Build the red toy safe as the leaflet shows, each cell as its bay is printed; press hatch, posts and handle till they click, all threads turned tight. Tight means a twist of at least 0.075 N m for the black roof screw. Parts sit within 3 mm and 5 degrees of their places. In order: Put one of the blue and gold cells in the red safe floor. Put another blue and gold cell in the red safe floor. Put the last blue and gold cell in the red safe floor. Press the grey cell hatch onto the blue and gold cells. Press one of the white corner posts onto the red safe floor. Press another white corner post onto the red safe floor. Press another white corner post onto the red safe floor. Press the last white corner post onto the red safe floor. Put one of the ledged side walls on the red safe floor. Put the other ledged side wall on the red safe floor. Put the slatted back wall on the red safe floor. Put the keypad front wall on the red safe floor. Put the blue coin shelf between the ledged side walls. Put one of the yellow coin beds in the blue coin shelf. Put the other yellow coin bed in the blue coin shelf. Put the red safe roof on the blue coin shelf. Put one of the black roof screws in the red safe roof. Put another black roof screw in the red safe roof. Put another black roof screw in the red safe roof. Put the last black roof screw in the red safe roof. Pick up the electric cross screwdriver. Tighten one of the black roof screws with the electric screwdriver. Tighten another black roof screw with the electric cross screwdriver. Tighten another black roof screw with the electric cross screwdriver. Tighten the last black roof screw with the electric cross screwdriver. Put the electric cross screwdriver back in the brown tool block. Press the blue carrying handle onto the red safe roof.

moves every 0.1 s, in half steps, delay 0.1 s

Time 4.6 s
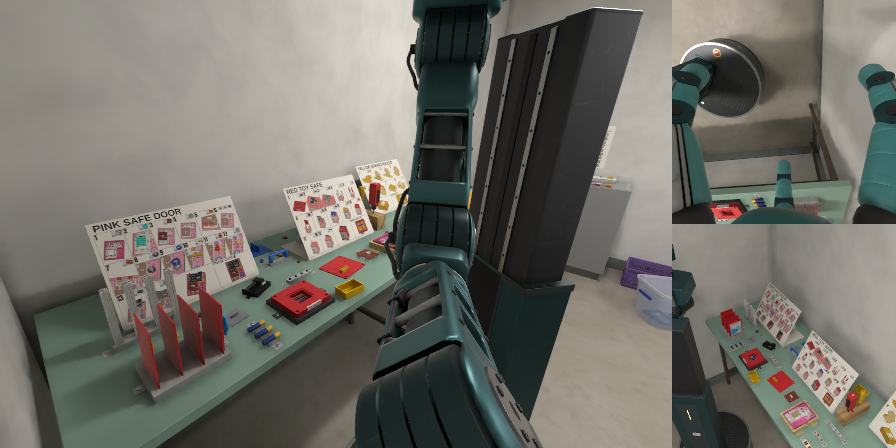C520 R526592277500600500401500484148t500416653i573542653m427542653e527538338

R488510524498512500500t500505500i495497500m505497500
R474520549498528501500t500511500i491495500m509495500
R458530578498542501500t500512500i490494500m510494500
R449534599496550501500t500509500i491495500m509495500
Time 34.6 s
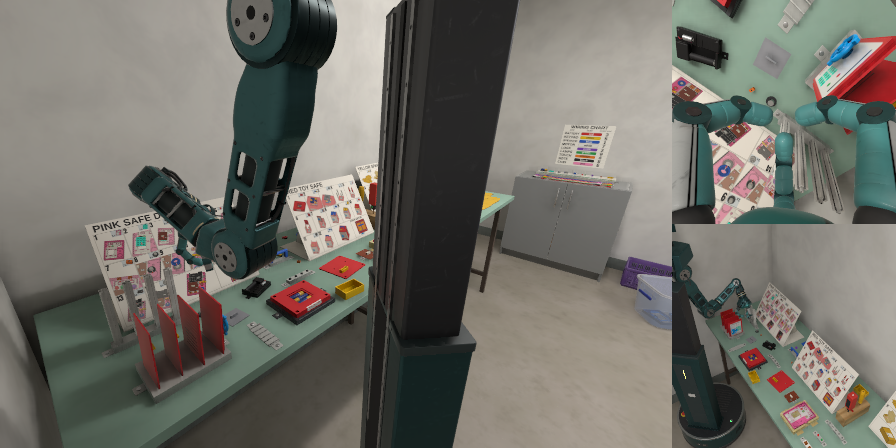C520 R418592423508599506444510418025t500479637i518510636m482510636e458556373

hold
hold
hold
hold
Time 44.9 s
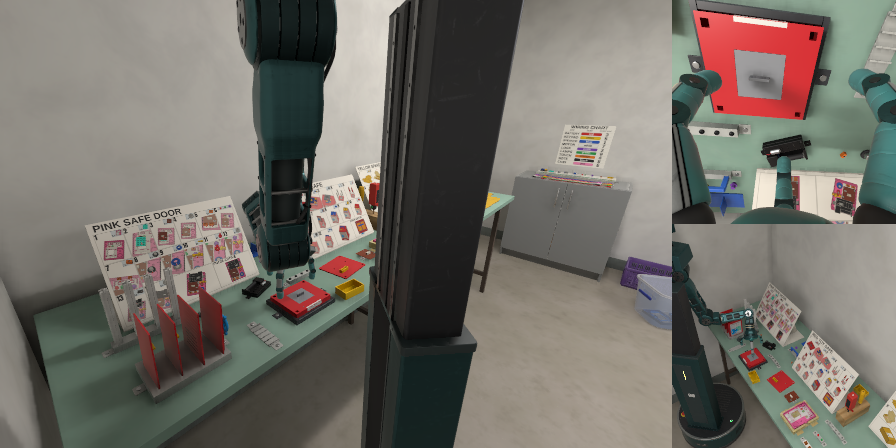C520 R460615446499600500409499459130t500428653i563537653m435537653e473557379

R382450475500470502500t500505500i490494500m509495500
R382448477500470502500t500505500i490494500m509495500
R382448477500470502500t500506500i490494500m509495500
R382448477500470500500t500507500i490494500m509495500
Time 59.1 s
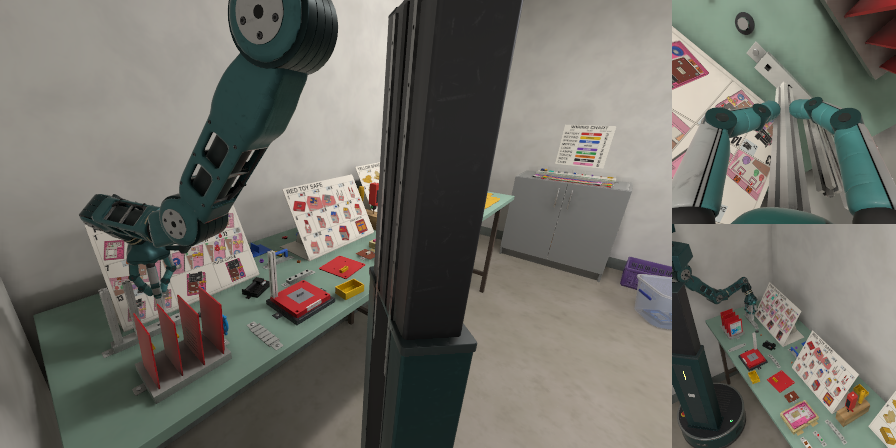C520 R384608422500600500453500412013t500487652i513508652m486508652e436544379

R599476574
R601478574
R603478575
R603478575
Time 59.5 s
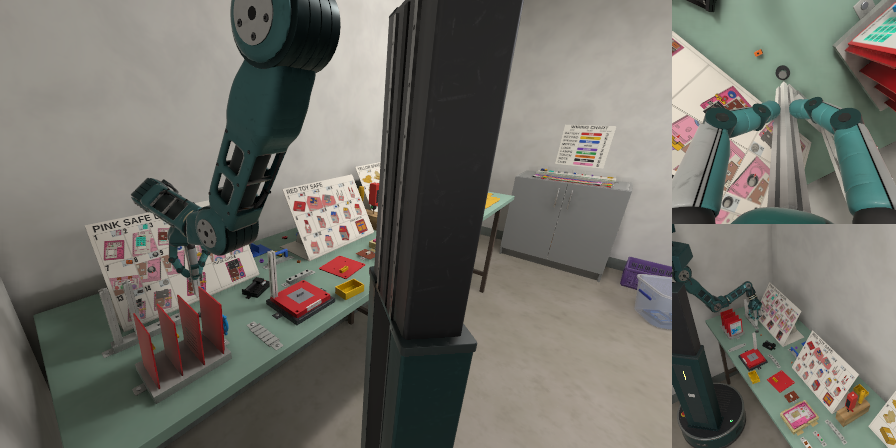C520 R404603437500600499453499412013t500487652i513508652m486508652e449550383

R604480573499498498500
R604480573
R606484571
R609488568500500500500
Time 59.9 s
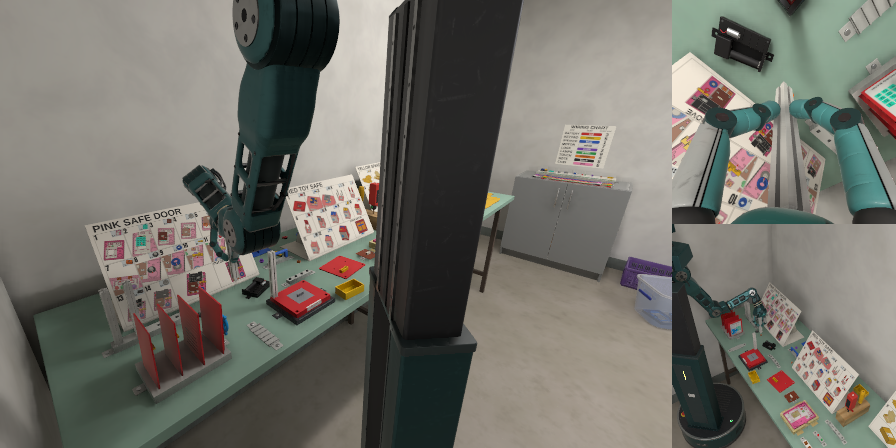C520 R425598452500600498454498411013t500487652i513508652m486508652e458552387

R613498559i483492490
R616510547i483492490
R618526533502502499500i483492490
R612536521i483492490
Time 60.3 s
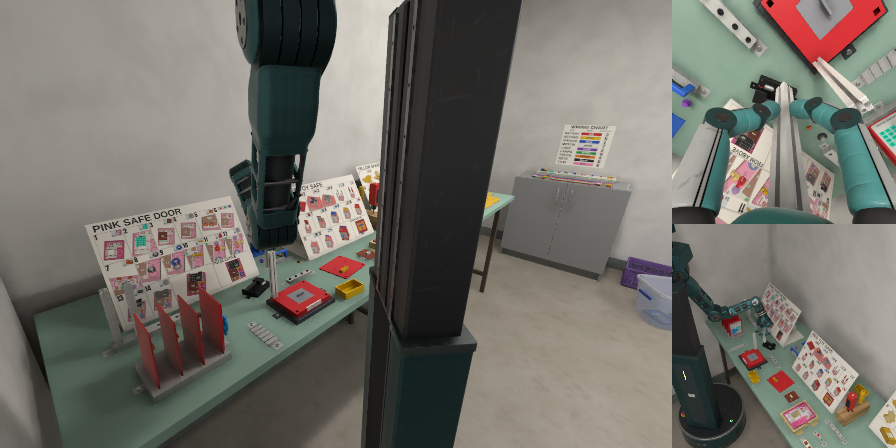C520 R449598465500600497454498411013t500487652i513508652m486508652e467552392

R594540511504502501500i483492491
R566536506i483492491
R538530503i483492491
R516524502i483492490m518490489
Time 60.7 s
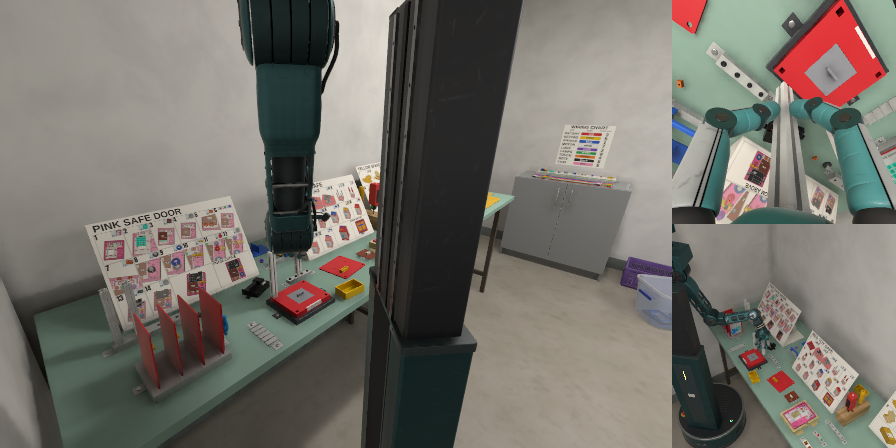C520 R469606469499600499453499412013t500487652i513508652m486508652e475554390

R504516501i483492490
Ri483492490
Rt500511495i483492490m518490490
Ri483492491
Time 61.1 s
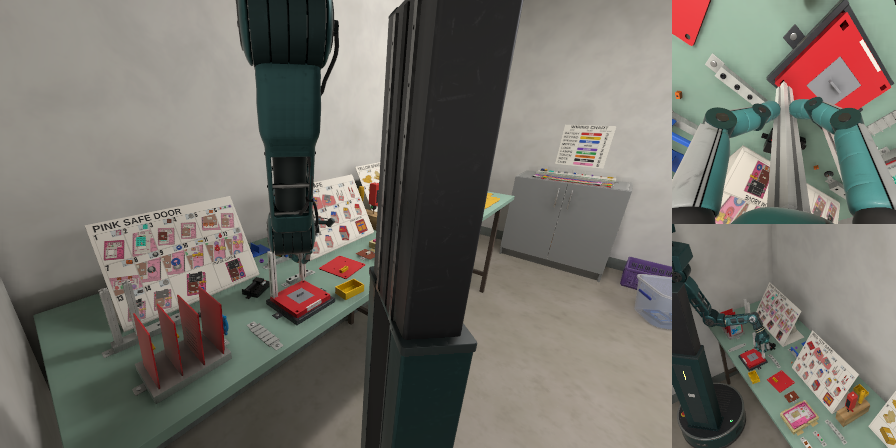C520 R471610469500600499453499412013t500487652i513508652m486508652e475554389

Ri483492491
Ri483493490
Ri483493490m518490489
R500502500500504500500i483493490
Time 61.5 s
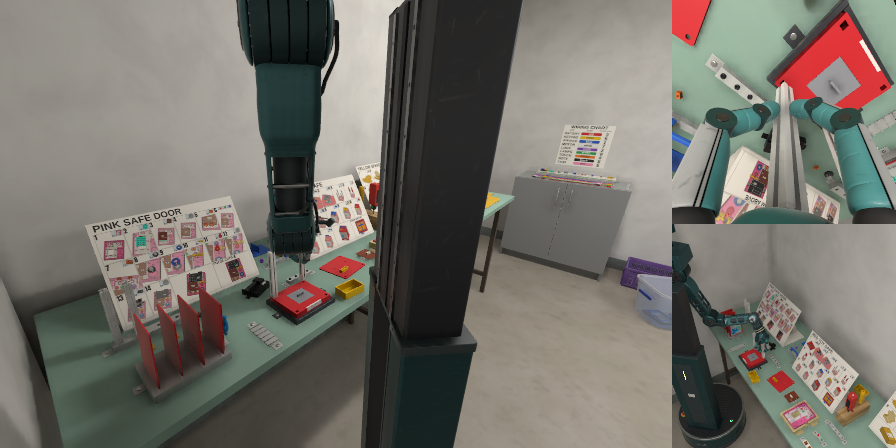C520 R471609469500600499452499412013t500487652i513508652m486508652e475554389

R502504500502506500500i483493490
R501506502i483493491
R502506500500502500500i483493491
R500508500i483493491
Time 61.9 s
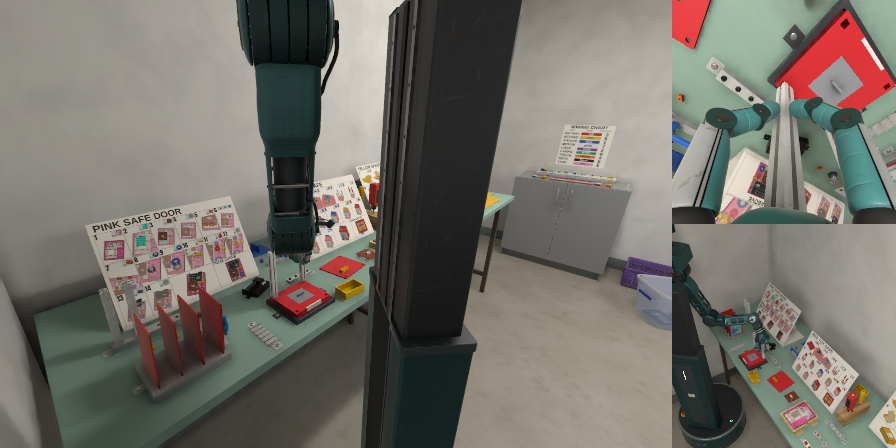C520 R471610469499600500450500413013t500487652i513508652m486508652e475555389

R500510500i483493491
R500508500i483493491
Ri483493491
Ri483493490
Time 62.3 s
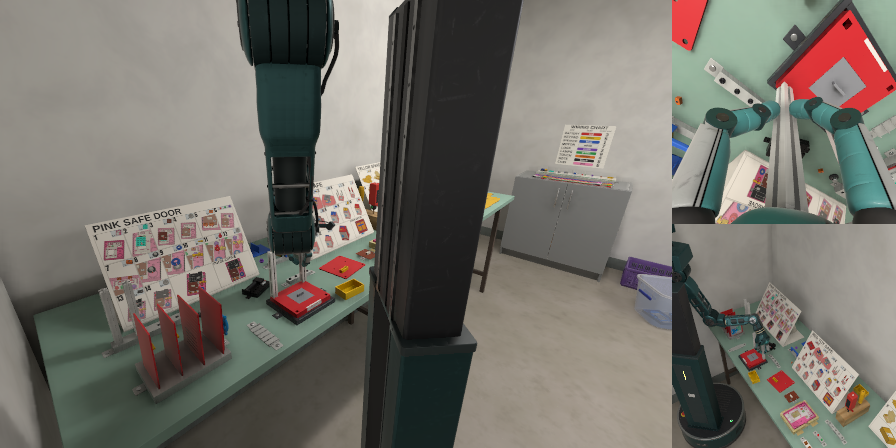C520 R471612469499600500450500413013t500487652i513508652m486508652e475554389

Ri482493490
R498500500i482493491
R498508500i482493491
R500516500i482493491
R500520500i482493490
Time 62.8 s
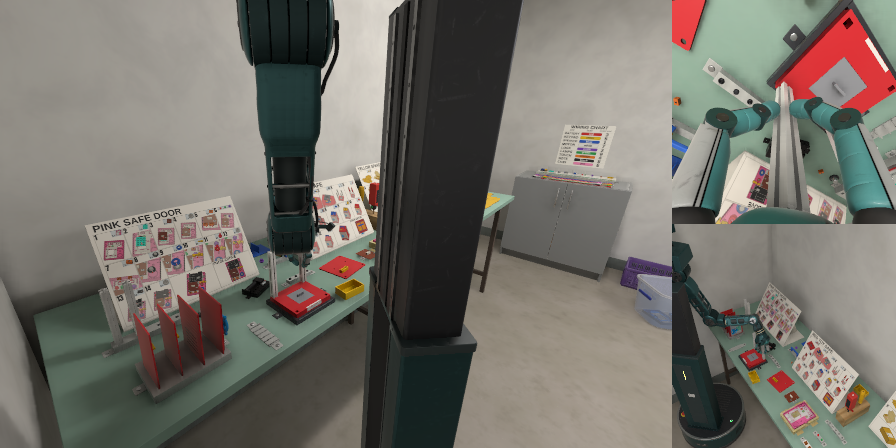C520 R471613469499600500450500414013t500487652i513508652m486508652e475554389

R500518500i482493490
R500522498i482493491m518490490
R501526496i483494491m518490490
R499526498t499511495i482494491
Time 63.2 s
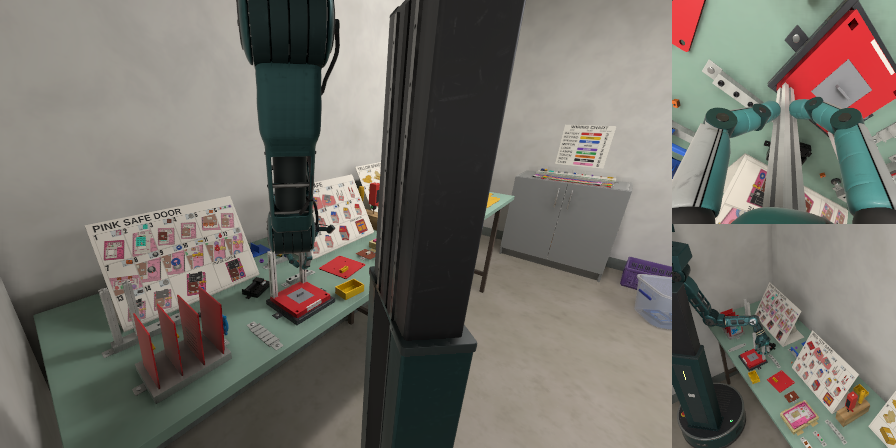C520 R472615470499600501450500413013t500487652i513508652m486508652e475554390

R499524496t500511495m517490491
hold
hold
R496508493t500506497i487493493m513493494
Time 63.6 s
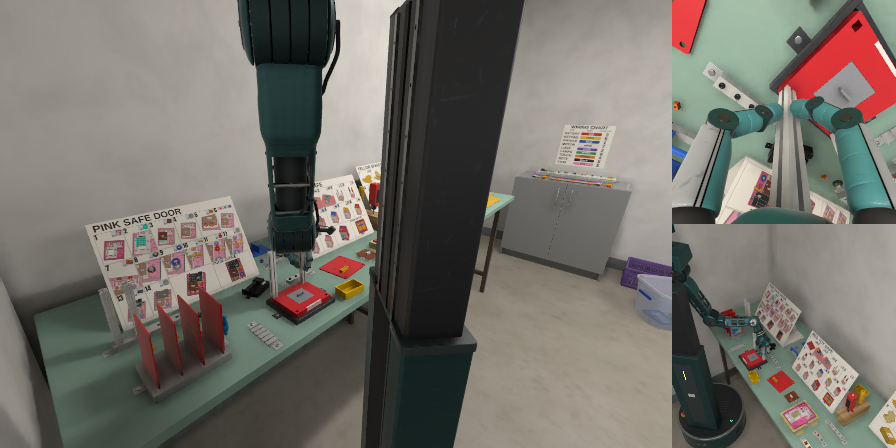C520 R472616470499600501450501414011t500490651i514508652m487508652e475554390

R496502493t500502499i495497498m504498498
R496502493t500499500i501500500m500500499
Rt500499500m499501500
Rt500499500i501501500m499501500
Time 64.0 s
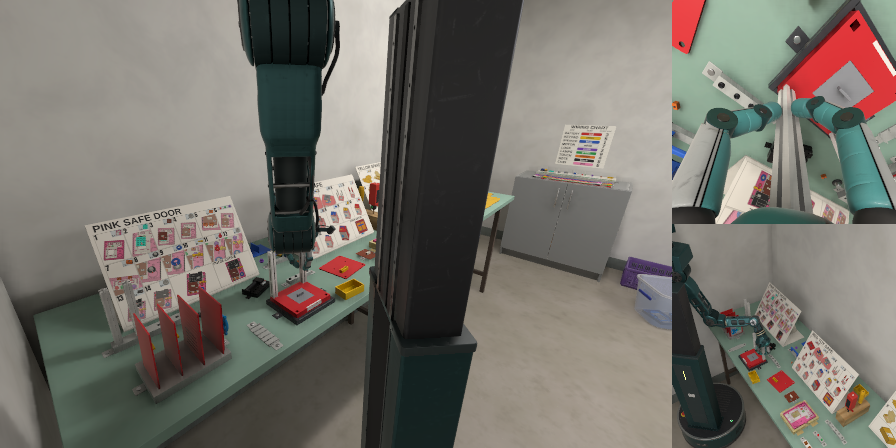C520 R472616470500600500450500414014t500488651i515509653m485508652e475554390

Rt500498500i502501500m498501500
R499502496t500494500i505503500m495503500
Rt500489500i507504500m492505500
Rt500488500i505503500m494503500
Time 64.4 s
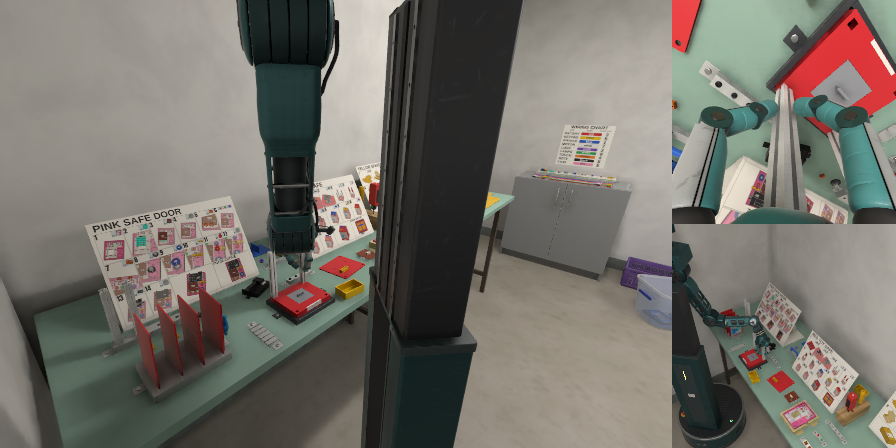C520 R471616469499600500450500414020t500484652i517510653m483510652e475554389

R500488500t500492501m497502500
R500472500t500498501
R500446500
R500422500
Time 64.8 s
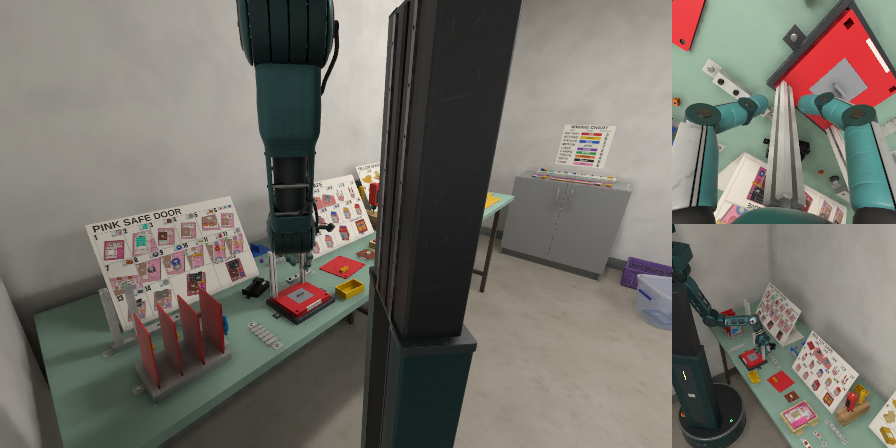C520 R471612469499600500450500414035t500474653i522513653m478513652e475554389

R500410500t500501500
R500412500
R492430498
R479450493t500499500i501500500m499500500
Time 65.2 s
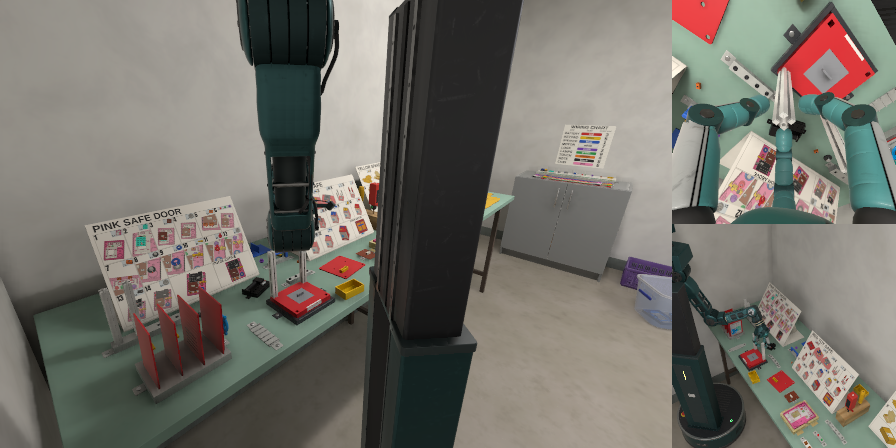C520 R471594469499600501450500414034t500475653i522513653m478513652e475554391

R453462480t500498500i502501500m499501500
R424470467500498500500
R403478451
R391488442
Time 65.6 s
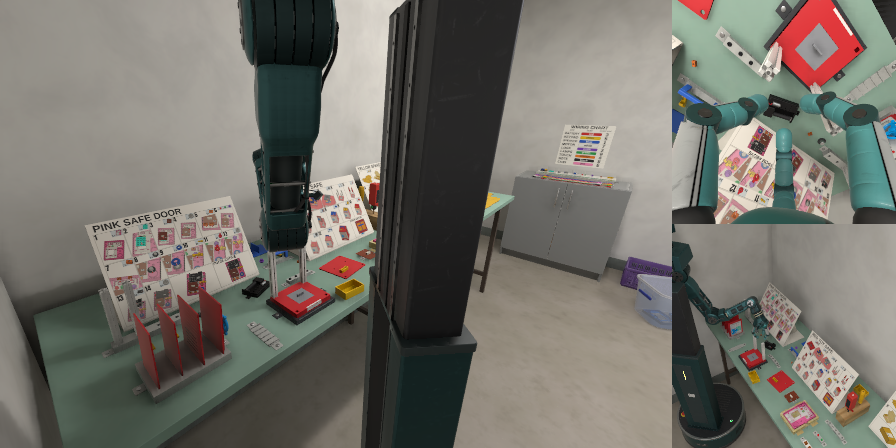C520 R460586464499600501451500413037t500473653i524514653m477513652e471553391

R386496435
R386500435
R388502436
R388502436498498500500
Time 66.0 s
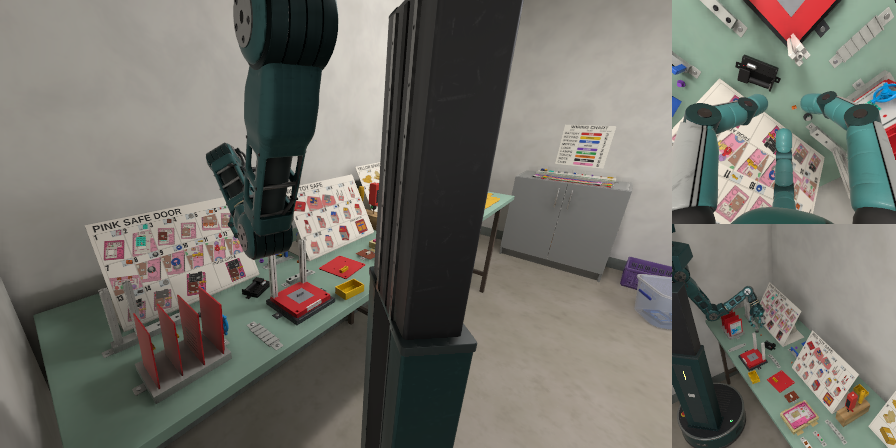C520 R436585450500600501451501413038t500473653i524514653m477513652e464554386

R389502434
R389502434
R387504433
R388504436
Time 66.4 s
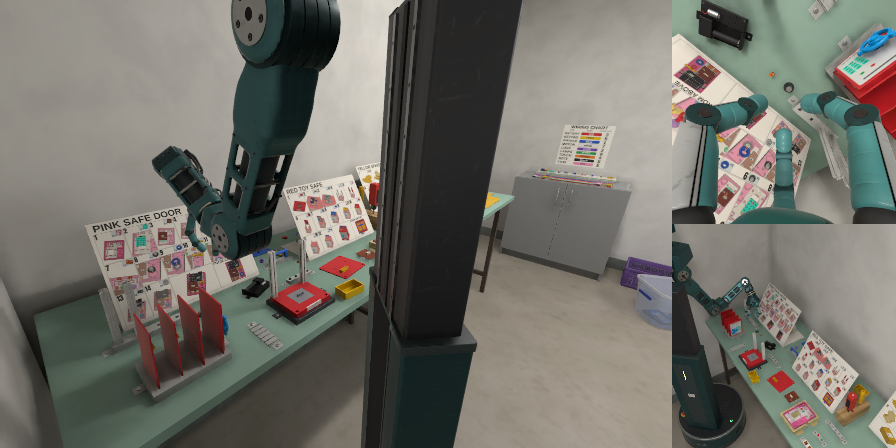C520 R412586436500600501451501413038t500473653i524514653m477513652e453552382

R389506434500498502500
R389506432
R393508433
R397510434
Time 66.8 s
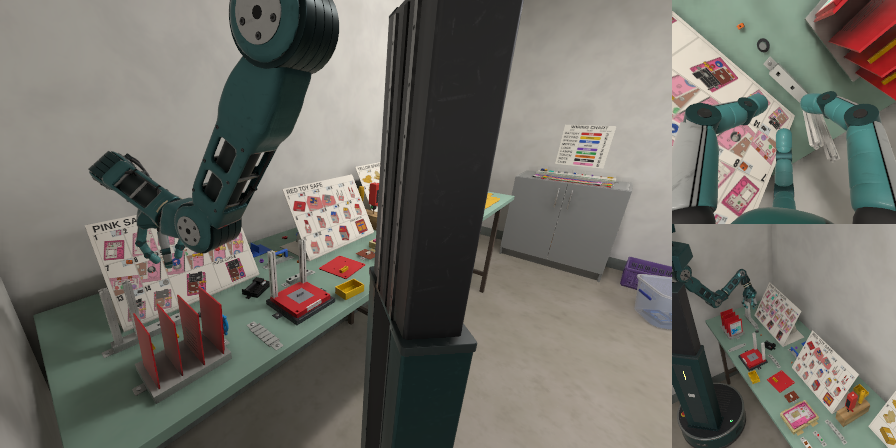C520 R389587422500600501452501412038t500473653i524514653m477513652e440547379

R413514442498498501500
R435514453
R462510472
R486502488
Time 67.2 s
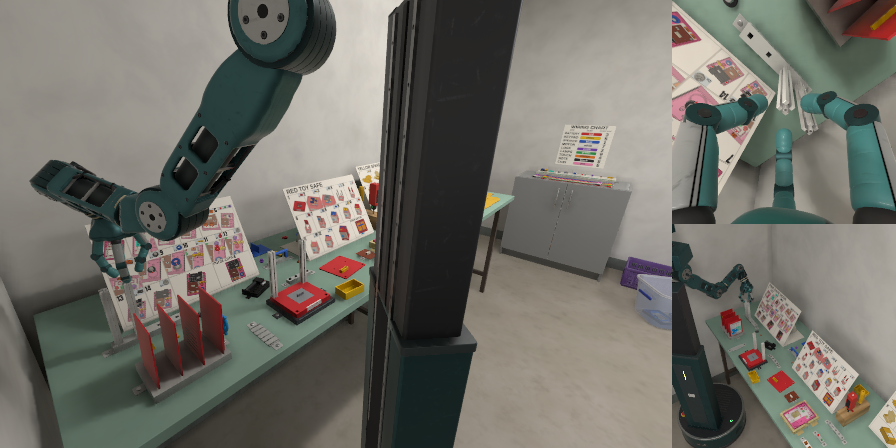C520 R372590410500600500453500412038t500473653i524514653m477513652e428539376

R499500498
R502500500500500500500
hold
hold
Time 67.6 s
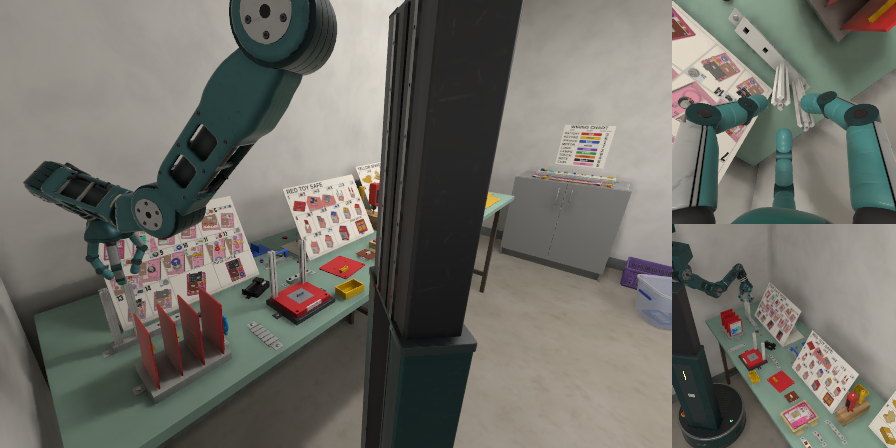C520 R372590409500600500453500412038t500473653i524514653m477513652e426538375

R500518502
R501540504
R502560507
R501568504
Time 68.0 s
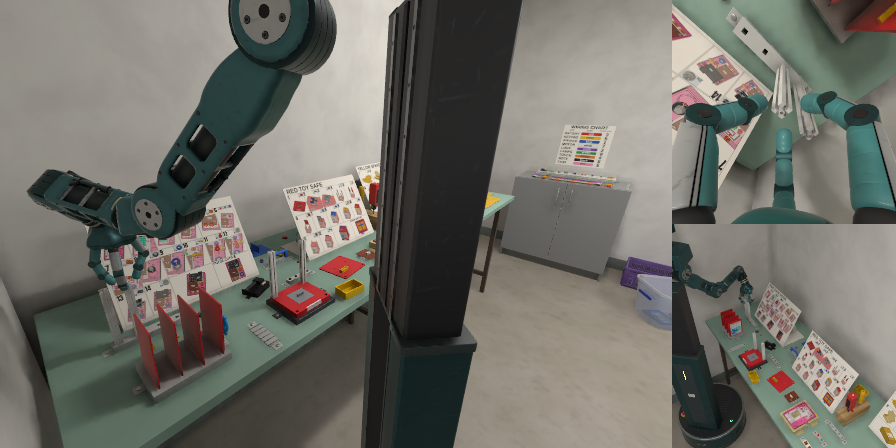C520 R372596410500600500453500412038t500473653i524514653m477513652e426538375

R500572500
R500572498
R500562500
R500548500t500501500i499499500
